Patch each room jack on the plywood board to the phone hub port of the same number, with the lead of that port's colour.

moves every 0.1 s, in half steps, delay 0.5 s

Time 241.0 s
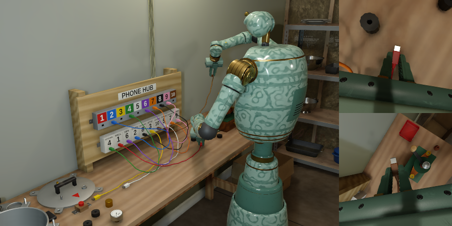C518 R569615781496590543600500509014e640550773 L544707700514587548596500471014e542646602

L466434417500478500500
L426436426500476500500
L408436432500476500500
L403436433500476500500
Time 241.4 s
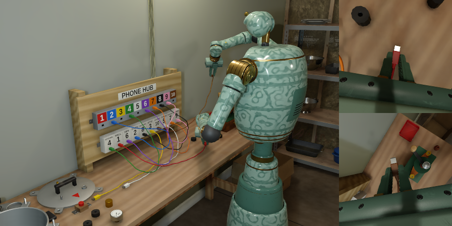C518 R569615781496590542600500509014e640550773 L552701692511586549597500478014e547646590

L403436433500478500500
R500500497 L403438433500478500500
R494502488500498500500 L403438433500478500500e462396444
R487508474500494500500 L404438431500478500500
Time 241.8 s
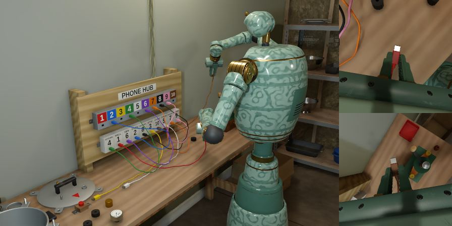C518 R569615781496590543600500509014e640550773 L543687675502586550600501495014e541635573

R475514454502486501500 L407440431500476500500
R466522437503482500500 L408442432500476500500
R460526425503480500500 L418446440500480500500e450300514
R457528420502478501500 L426452446500482500500e463310534
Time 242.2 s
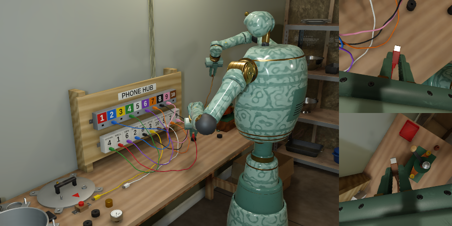C518 R569615780496590543600500509014e639550773 L523674660494586550599500511014e532615560

R455530418502476501500 L426452446500482500500e487346536
R453532409502474501500 L421450439500480500500
R447532399503472502500 L411448435499478502500e509398533
R445536395503472502500 L401450434499476502500e520454501
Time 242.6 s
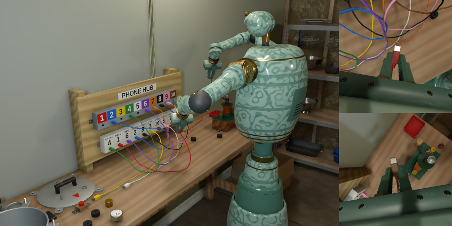C518 R563618770492590543598499519014e630550771 L503661646486586549596500528014e523579555

R440536396503470502500 L395454439500476500500e524506470
R433538398502468504500 L392460442500476500500
R422540405502468504500 L387466446500476500500
R407538431502466504500 L382474455502476501500
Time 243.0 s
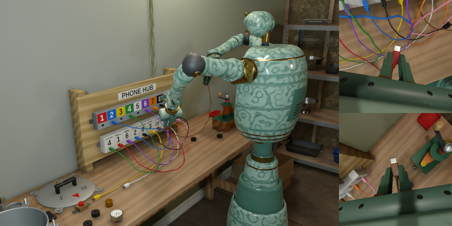C518 R553625751484589543593499537014e616553764 L487651634480586546591500541014e522550563

R393534461502466504500 L383484463500478503500e473566504
R410526485502474504500 L402496476499482502500e469560516
R439516500502484504500 L427504486499484502500e471538523
R458508508502488504500 L442508492499486502500e469510536
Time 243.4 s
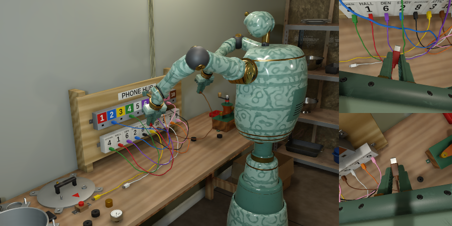C518 R539633729473587541583500556014e599559752 L464642621472586542583500556014e525555558

R463506509500490503500 L446508498500488500500
R464506510502492501500 L440512501500490500500
R467504512 L424516506499488502500
R476502511500498500500 L426518510499488502500
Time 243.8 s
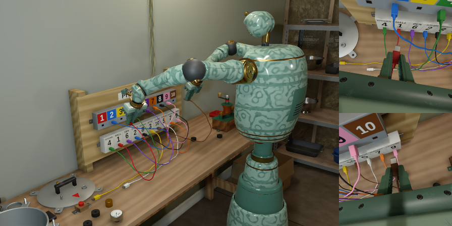C518 R519640721464586536570499572014e591567744 L442639614466586538574500567014e519566560

R488498508 L448512517
L473504514
L489500507
hold
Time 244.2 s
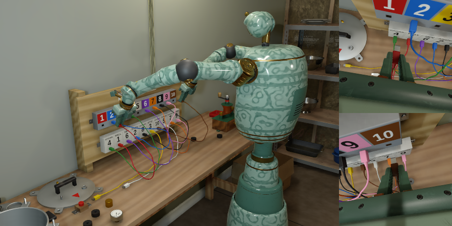C518 R511642723461586534565499576014e589570741 L429641613463586535568500574014e511566573

hold
hold
L503498500
hold
